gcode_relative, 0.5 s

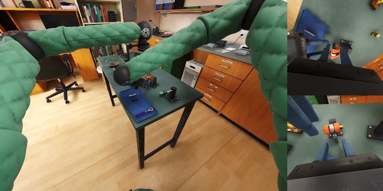R 669 23 68, 67 -43 -60, -54 -84 0, 44. L 720 32 130, 0 0 -100, 84 -55 -1, 32. Camera 148 5 403, 77 3 -64, 5 -100 0

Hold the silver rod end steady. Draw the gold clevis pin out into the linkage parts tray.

T1 G91 G1 X21.2 Y-15.0 Z-16.2 A0.0 B0.0 C0.0 S44.8
T2 G91 G1 X-1.4 Y-4.0 Z-24.6 A-0.5 B0.0 C0.0 S32.3
